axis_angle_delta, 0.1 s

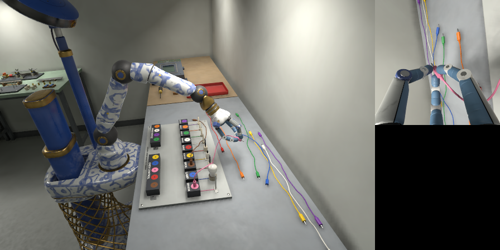R 662 -154 138, 58 -38 -72, -45 59 -67, 12, tips 0 -19 147, 11 0 144, -11 2 145. Base. Camera 412 -934 702, 4 85 -52, 99 -9 -7

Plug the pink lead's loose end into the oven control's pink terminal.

position: -4.4 -0.5 5.0; rotation: 0.82 0.01 -0.57 12.2; gripper: 0.0; thumb: 0.0 0.0 0.0; index: -1.8 -0.1 -0.9; middle: 1.8 -0.3 -0.9
base: 0.0 0.0 0.0
